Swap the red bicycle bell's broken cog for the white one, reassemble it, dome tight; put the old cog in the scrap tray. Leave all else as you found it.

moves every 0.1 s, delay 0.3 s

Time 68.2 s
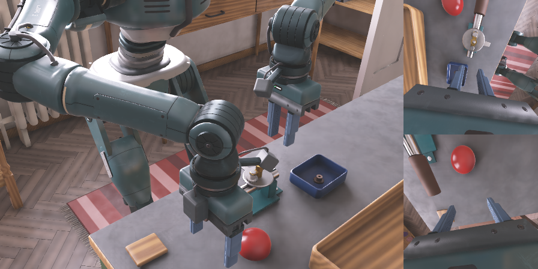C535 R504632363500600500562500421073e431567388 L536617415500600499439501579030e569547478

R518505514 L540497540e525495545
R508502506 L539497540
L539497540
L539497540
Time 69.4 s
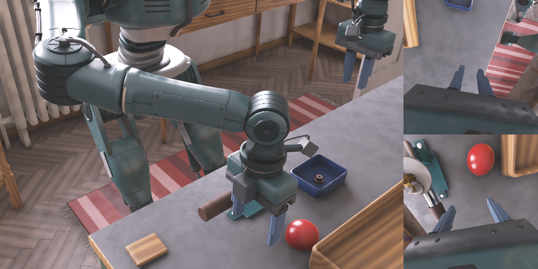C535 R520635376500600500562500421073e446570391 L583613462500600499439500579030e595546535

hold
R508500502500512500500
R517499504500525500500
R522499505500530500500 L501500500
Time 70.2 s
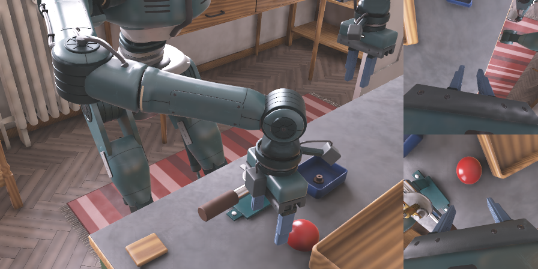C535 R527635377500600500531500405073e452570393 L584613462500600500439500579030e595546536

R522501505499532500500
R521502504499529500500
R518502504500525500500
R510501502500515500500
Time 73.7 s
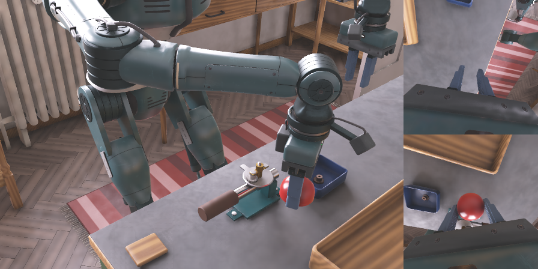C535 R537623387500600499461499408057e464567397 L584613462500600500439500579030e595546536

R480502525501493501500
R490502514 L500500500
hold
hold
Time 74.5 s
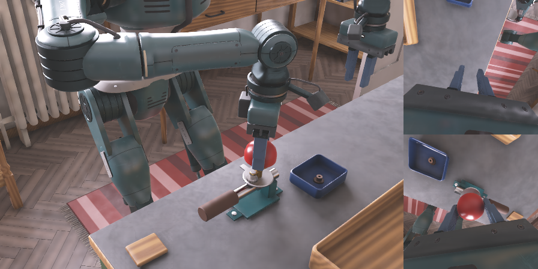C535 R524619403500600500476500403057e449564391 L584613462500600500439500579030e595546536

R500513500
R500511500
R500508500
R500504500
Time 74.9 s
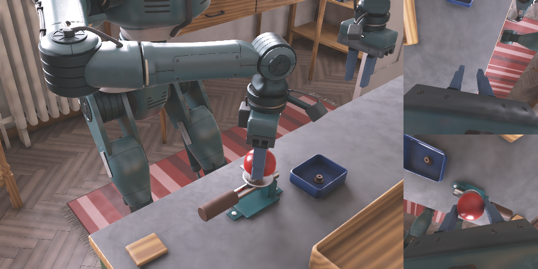C535 R524625403500600501476500403057e449567391 L584613462500600500439500579030e595546536

hold
hold
R500501500500519500500
R500500500500540500500
R500500500500548500500
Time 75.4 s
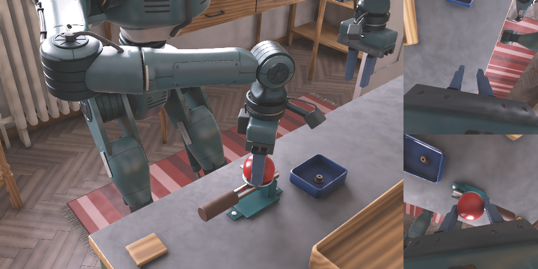C535 R524628403500600500476500403057e449569392 L584613462500600500439500579030e595546536

R500500500499548500500
R500500500499549500500
R500500500499548500500e501499500
R500500501500549500500
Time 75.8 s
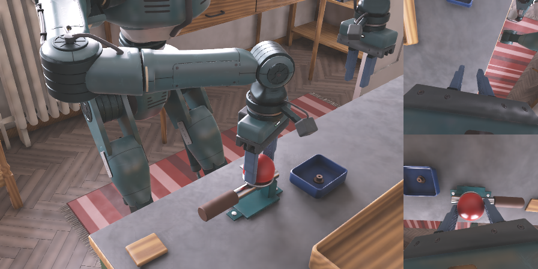C535 R524628403500600501435500424057e449569392 L584613462500600500439500579030e595546536

R500500501500548500500
R501500501500548500500
R501500501500549500500
R501500501500549500500
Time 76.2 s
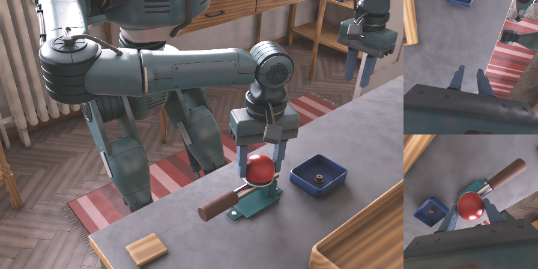C535 R524628403500600500401500486057e449570392 L584613462500600500439500579030e595546536

R501500501500548500500
R501500501500548500500
R501500501500545500500
R501500501500528500500
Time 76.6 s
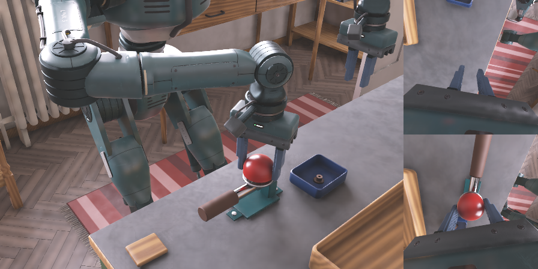C535 R524628403500600500417500555057e449571392 L584613462500600500439500579030e595546536

R501500501500511500500
hold
hold
R501500501500499501510
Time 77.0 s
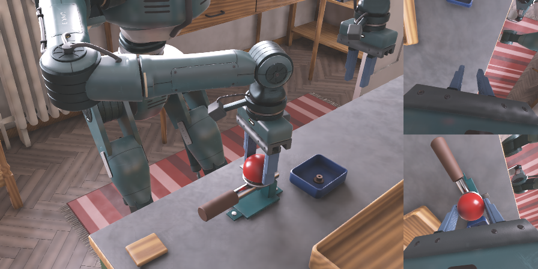C535 R524628403500600500462500592057e449573392 L584613462500600500439500579030e595546536

R501500501500499501509
R501500500500499500500
hold
R499500499500496500500
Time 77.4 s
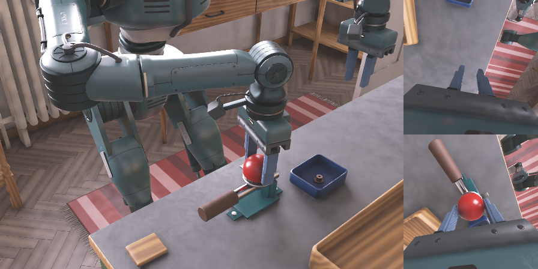C535 R524628403500600500464500593059e449573392 L584613462500600500439500579030e595546536

R500500500500477500500
R500500500500456500500
R500500500500446500500
R500500500500444500500
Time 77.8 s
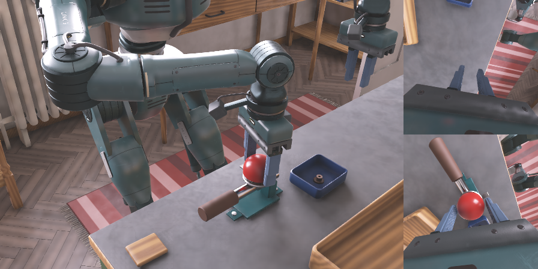C535 R524628403500600500461500592066e449573392 L584613462500600500439500579030e595546536

R500499500500444500500
R500500500500443500500
R500500500500443500500
R500500500500443500500
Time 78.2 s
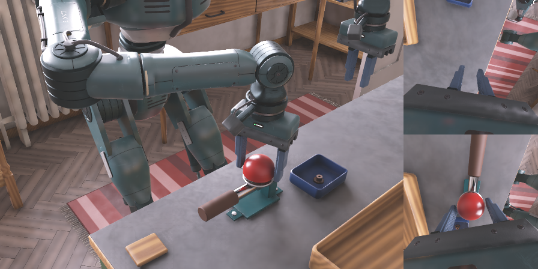C535 R524628403500600500410500544066e449572392 L584613462500600500439500579030e595546536

R500500500500444500500e500492499
R500500500500444500500
R500499500500443500500
R500500500500444500500
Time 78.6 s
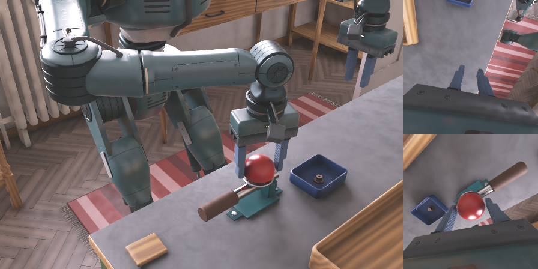C535 R524628403500600500408500462066e449570392 L584613462500600500439500579030e595546536

R500500500500444500500
R500500500500443500500
R500500500500444500500
R500500500500444501500
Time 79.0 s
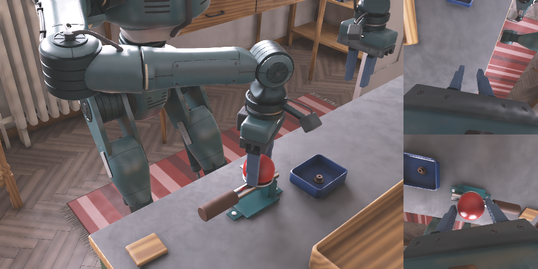C535 R524628403500600500466500406066e449568391 L584613462500600500439500579030e595546536

R500500500500444501500
R500500500501443500500
R500500500501443500500
R500500500500444500500
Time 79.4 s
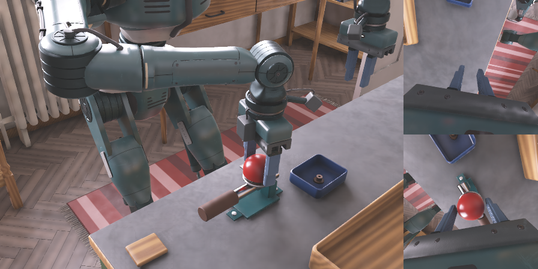C535 R524628403500600500547500412066e449567391 L584613462500600500439500579030e595546536

R500500500500443500500
R500500500500443500500
R500500500500444500500
R500500500500444500500
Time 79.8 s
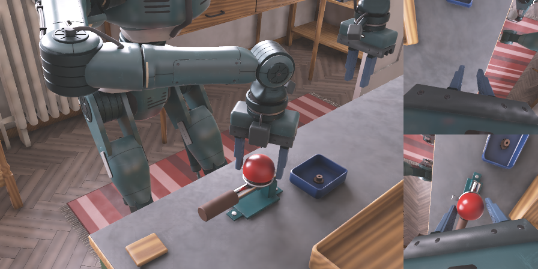C535 R524628403500600500597500475066e449567391 L584613462500600500439500579030e595546536

R500500500500443500500
R500500500500443500500
R500499500501443500500
R500499500501447500500
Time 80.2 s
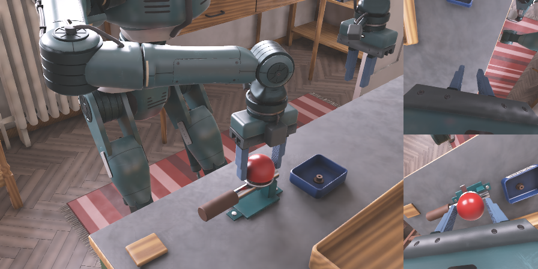C535 R524628403500600500584500555066e449566391 L584613462500600500439500579030e595546536

R501500500500466500500
hold
R500500500
hold
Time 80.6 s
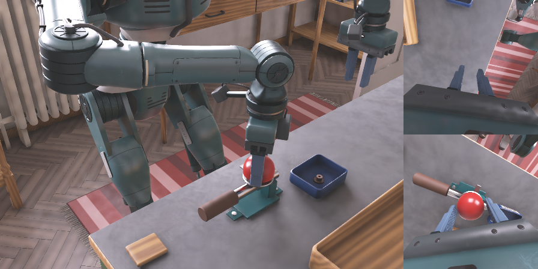C535 R524628403500600501517499599066e449566391 L584613462500600500439500579030e595546536

R500500500500500500500
R500500500
R500500500500500500460
R500500500500500500460
R500500500500500500460
R500500500500500500460
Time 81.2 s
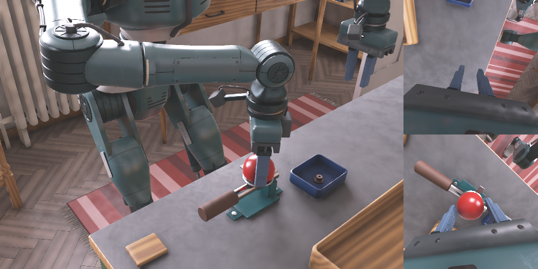C535 R524628403500600500506500600066e450566391 L584613462500600500439500579030e595546536

R500500501500500500490
R500500501500500500490
R500500501500513500490
R500500501500535500500e500498500
R500500501500550500500
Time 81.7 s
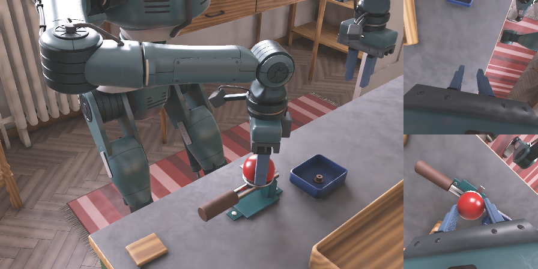C535 R524628403500600500506500600057e450566391 L584613462500600500439500579030e595546536

R500500501500556500500
R500500501500557500500
R500500501500557500500
R500500501500557500500
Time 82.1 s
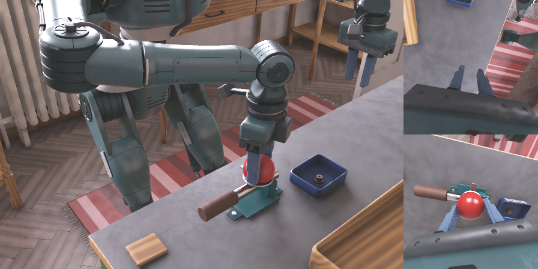C535 R524628403500600500556500583057e450565391 L584613462500600500439500579030e595546536

R500500501500558500500
R500500501500557500500
R501500501500557500500
R501500501500557500500e501498500
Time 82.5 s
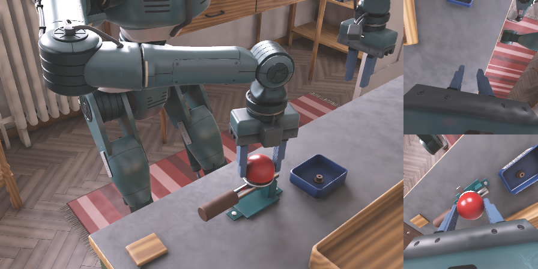C535 R524628403500600500599500514057e449566391 L584613462500600500439500579030e595546536

R501501501500557500500
R501501501500557500500
R501501501500557500500
R501501501500557500500
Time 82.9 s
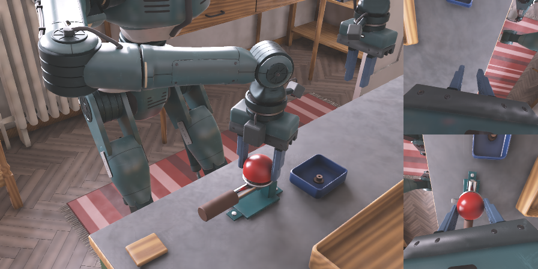C535 R524628403500600500577500436057e449567391 L584613462500600500439500579030e595546536

R501501501500556500500
R501501501500557500500
R501501500500558500500
R501501500500557500500
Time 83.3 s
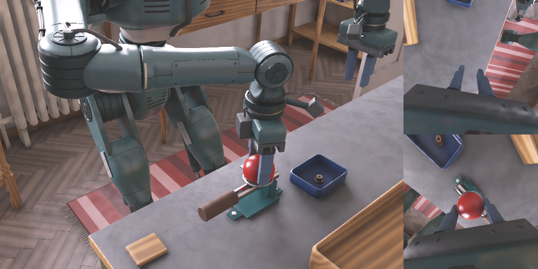C535 R524628403500600500505500400057e449567391 L584613462500600500439500579030e595546536

R501501500500557500500
R501501500500557500500
R501501500500557500500
R501501500500557500500
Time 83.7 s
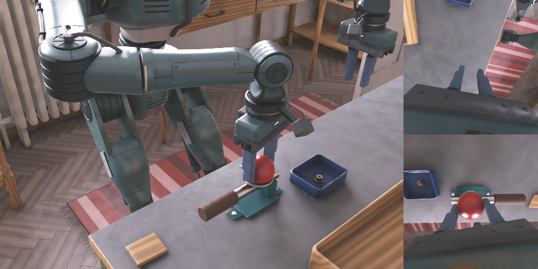C535 R524628403500600500429500430057e449569391 L584613463500600500439500579030e595546536

R501501500500557500500
R501501500500557500500e500500500
R500501500500557500500
R500501500500556500500
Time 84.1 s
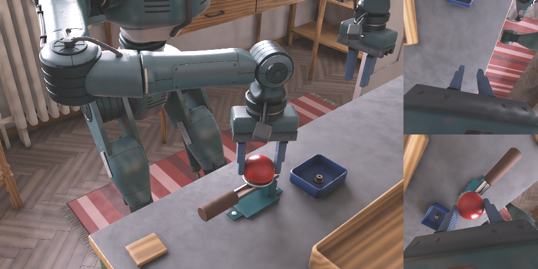C535 R524628403500600500400500506057e449571392 L584613463500600500439500579030e595546536

R500501500500557500500
R500501500500544500500
R500501500500522500500
hold
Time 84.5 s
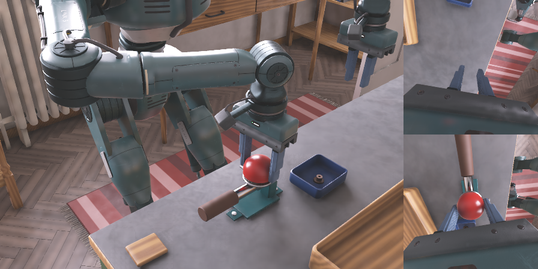C535 R524628403500600500437500578057e449571392 L584613462500600500439500579030e595546536

hold
R500501500500500500510
R500501500500500500509
hold
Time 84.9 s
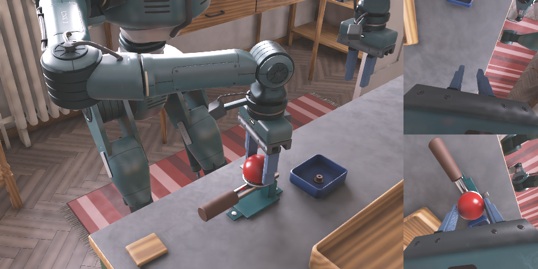C535 R524628403500600500463500593057e449572392 L584613462500600500439500579030e595546536

hold
R500499500500496500500
R500499500500477500500
R500500500500456500500
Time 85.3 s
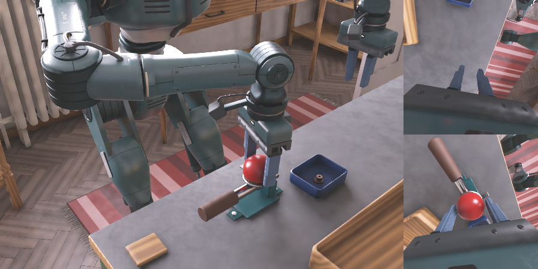C535 R524628403500600500463500593066e449572392 L584613462500600500439500579030e595546536

R500500500500446500500
R500500500500444500500
R500500500500444500500
R500500500500443500500
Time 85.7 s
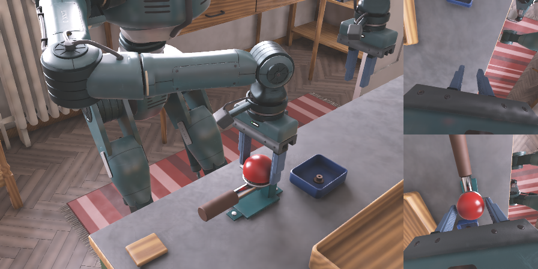C535 R524628403500600500427500569066e449572392 L584613462500600500439500579030e595546536

R500500500500443500500
R500500500500444500500
R500500500500444500500
R500500500500443500500
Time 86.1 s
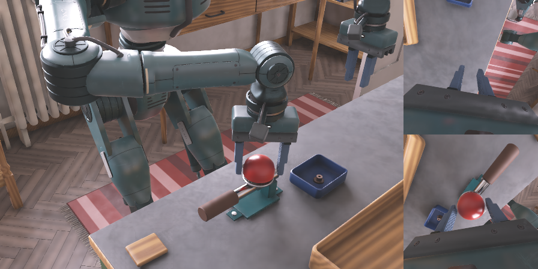C535 R524628403500600500400500492066e449570392 L584613462500600500439500579030e595546536

R500500500500444500500
R500500500500444500500
R500500500500443500500
R500500500500443500500
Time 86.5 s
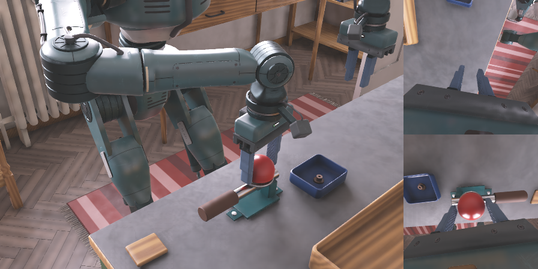C535 R524628403500600500439500421066e449569392 L584613462500600500439500579030e595546536

R500500500500444500500
R500500500500443500500
R500500500500443500500
R500500500500444500500
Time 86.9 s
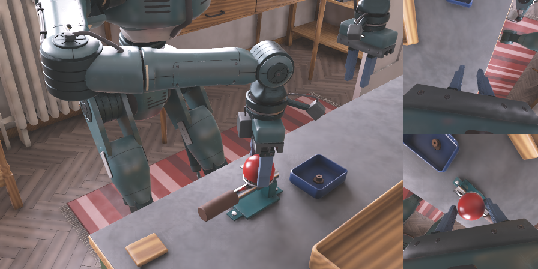C535 R524628403500600500517500402066e449568392 L584613462500600500439500579030e595546536

R500500500500444501500e501494500
R500500500500443501500
R500500500501444500500
R500500500501444500500
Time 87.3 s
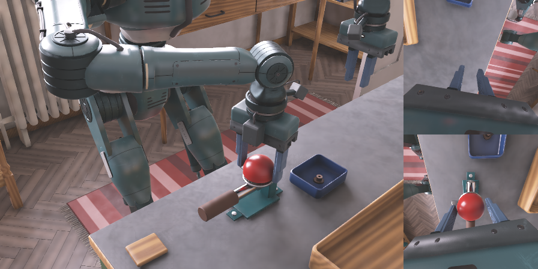C535 R524628403500600500585500447066e449568391 L584613462500600500439500579030e595546536

R500499499500444500500
R500500500500443500500
R500500500500443500500
R500500500500444500500
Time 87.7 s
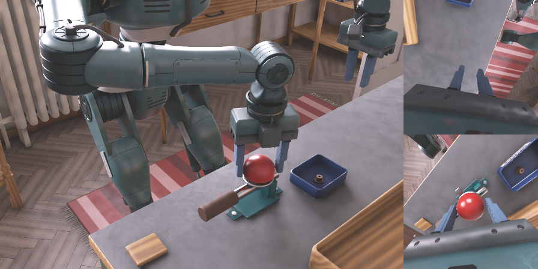C535 R524628403500600500596500527066e449566391 L584613462500600500439500579030e595546536

R500500500500444500500
R500500500500447500500
R500500500500466500500
hold
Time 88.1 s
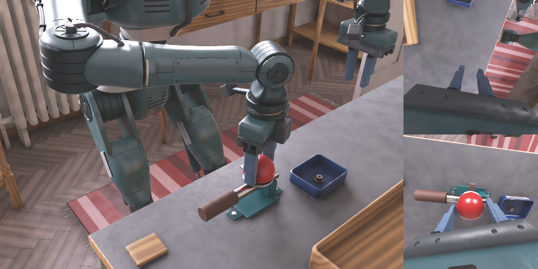C535 R524628403500600500545500589066e450566391 L584613462500600500439500579030e595546536

hold
hold
R500500500500500500460
R500500500500500500460
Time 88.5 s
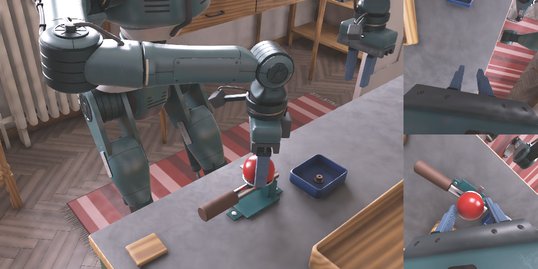C535 R524628403500600500506500600066e450565391 L584613462500600500439500579030e595546536

R500500500500500500460
R500500501500500500490
R500500501500512500490
R500500501500535500490
R500500501500551500500
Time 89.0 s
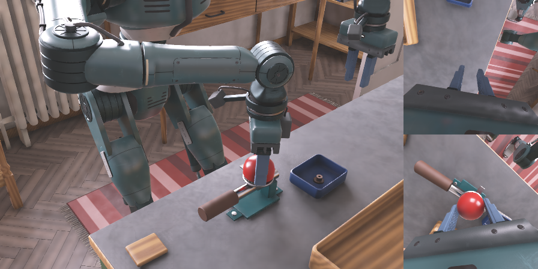C535 R524628403500600500506500600057e449565391 L584613462500600500439500579030e595546536

R500500501500556500500
R500500501500557500500e500499500
R500500501500557500500
R500500501500557500500
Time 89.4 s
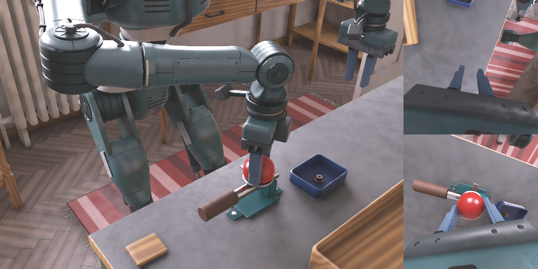C535 R524628403500600500547500588057e449566391 L584613462500600500439500579030e595546536

R500500501500557500500
R500500501500557500500
R501500501500557500500
R501500501500557500500
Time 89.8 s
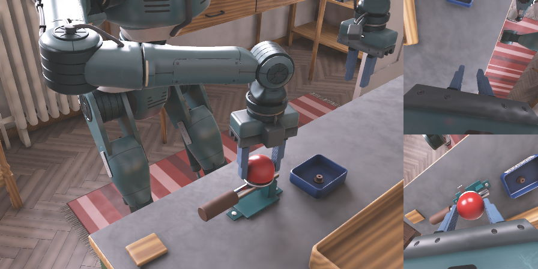C535 R524628403500600500597500524057e449566391 L584613462500600500439500579030e595546536

R501500501500557500500
R501500501500558500500
R501500501500557500500
R501500501500557500500e501499500
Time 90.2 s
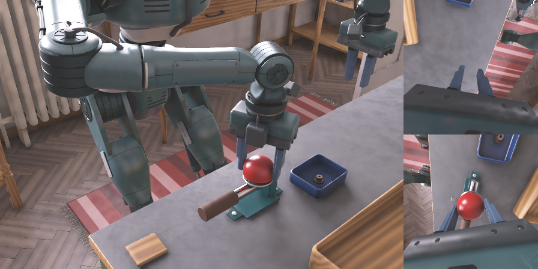C535 R524628403500600500584500445057e449567391 L584613462500600500439500579030e595546536

R501500501500557500500
R501500500500557500500
R501500500500557500500
R501500500499557500500
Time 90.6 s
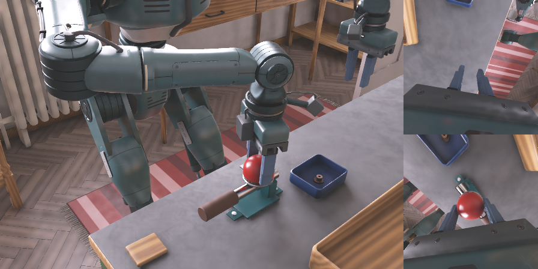C535 R524628403500600500515500401057e449568391 L584613462500600500439500579030e595546536

R501500500499557500500
R501500500499557500500
R501500500499556500500
R501500500500556501500
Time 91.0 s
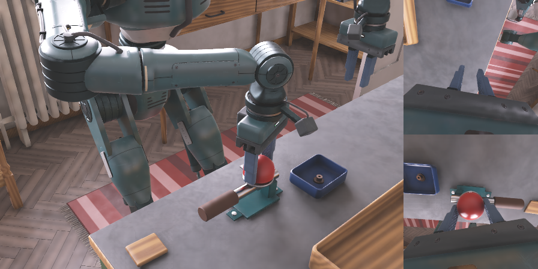C535 R524628403500600500437500423057e449569391 L584613462500600500439500579030e595546536

R501500500500556501500
R500500500500557501500
R500500500500557501500
R500500500500556501500e500499500
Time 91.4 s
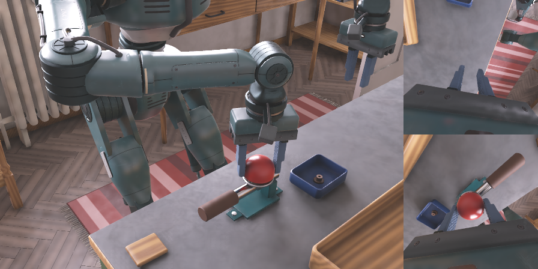C535 R524628403500600500400500495057e449571392 L584613462500600500439500579030e595546536

R500500500500556500500
R500500500500544500500
R500500500500522500500
hold
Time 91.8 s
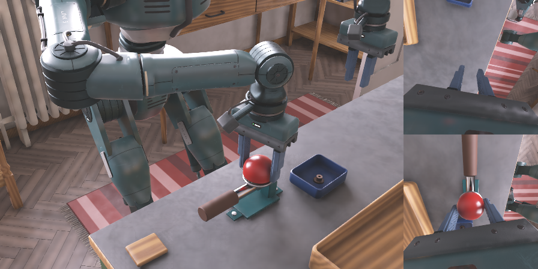C535 R524628403500600500430500571057e449572392 L584613462500600500439500579030e595546536

hold
R500500500500500500510
R500500500500500500509
hold
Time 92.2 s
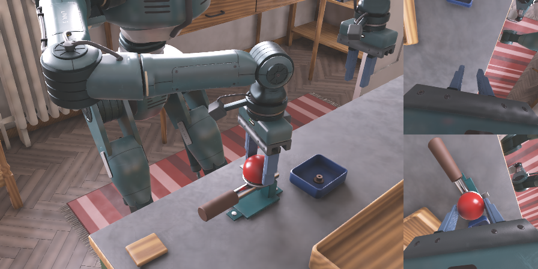C535 R524628403500600500463500593057e449572392 L584613462500600500439500579030e595546536

hold
R500500500500496500500
R500500500500476500500
R500500500500456500500
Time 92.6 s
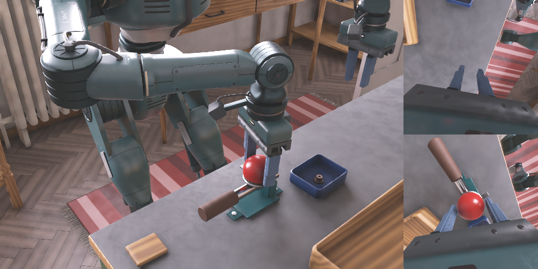C535 R524628403500600500463500593066e449572392 L584613462500600500439500579030e595546536

R500500500500446500500
R500500500500444500500
R500500500500443500500
R500500500500444500500
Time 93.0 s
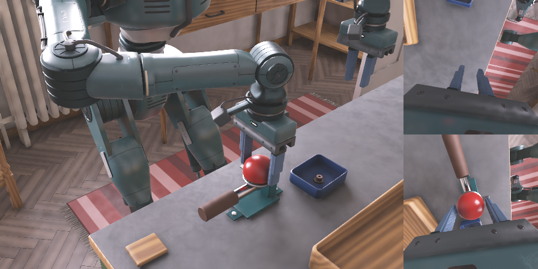C535 R524628403500600500435500576066e449571392 L584613462500600500439500579030e595546536

R500500500500444500500
R500500500500444500500
R500500500500444500500
R500500500500444500500
